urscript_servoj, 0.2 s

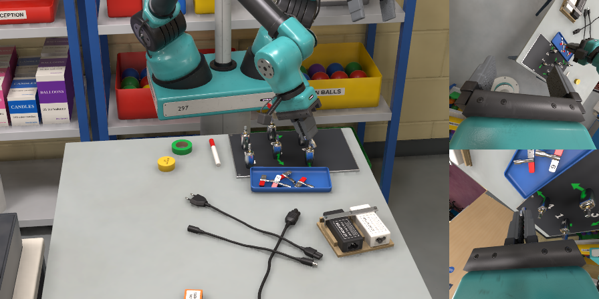R joints -26 47 85 -7 36 77, 705 50 111, 24 37 -90, -69 -59 -42, 6. L joints -15 -4 131 -56 33 -105, 496 273 298, 59 3 -81, 33 -92 21, 94. Camera 2133 -446 1006, -83 17 -53, 21 98 0
servoj([-0.4521, 0.8152, 1.4805, -0.1243, 0.6208, 1.3406]) # right
rq_move(239) # right
servoj([-0.2642, -0.0637, 2.2794, -0.9816, 0.5713, -1.8265]) # left
rq_move(0) # left

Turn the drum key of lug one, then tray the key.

servoj([-0.3926, 0.8642, 1.4764, 0.0402, 0.4489, 1.3372]) # right
rq_move(255) # right
servoj([-0.2643, -0.0636, 2.2790, -0.9807, 0.5718, -1.8274]) # left
